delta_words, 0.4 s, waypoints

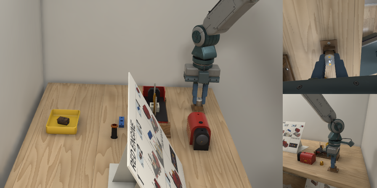R 222 642 1428, 0 100 0, 100 0 3, 18. Camera 1499, 2 40 91, 100 -5 0

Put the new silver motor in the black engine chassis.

R left 17 up 60 near 12 tipaway 0 close 9
